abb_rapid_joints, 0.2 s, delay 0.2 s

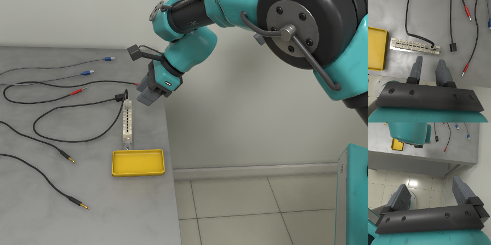R joints -5 6 126 19 13 115, 505 -241 251, 56 40 -73, 69 -71 14, 94. L joints -26 58 77 115 -52 97, 697 -55 84, 50 29 -82, 50 -87 0, 32. Camera 424 486 582, 20 -69 -70, -92 -38 11
T_ROB_R: MoveAbsJ [-5.3,6.1,126.5,18.9,13.4,114.7], vmax, fine, tool0;
T_ROB_R: g_MoveTo 94.0;
T_ROB_L: MoveAbsJ [-25.9,57.6,77.4,114.6,-51.5,96.5], vmax, fine, tool0;
T_ROB_L: g_MoveTo 32.2;

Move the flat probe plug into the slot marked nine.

T_ROB_L: MoveAbsJ [-28.4,55.4,80.2,115.6,-53.0,98.0], vmax, fine, tool0;
